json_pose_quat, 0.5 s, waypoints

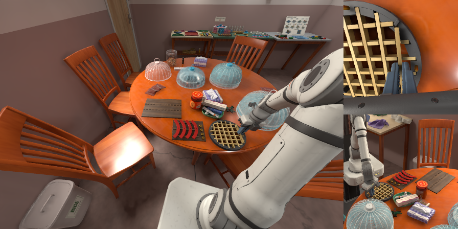R 479 -118 34, -4 15 -99, 21 -96 -16, 5. Camera 0 172 597, 66 18 -73, 26 -96 0
{"arm": {"position": [0.479, -0.118, 0.034], "rotation": [0.079, -0.991, -0.108, 0.009], "gripper": 0.005}}

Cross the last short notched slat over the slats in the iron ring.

{"arm": {"position": [0.478, -0.115, 0.025], "rotation": [0.001, -0.994, -0.108, 0.001], "gripper": 0.000}}
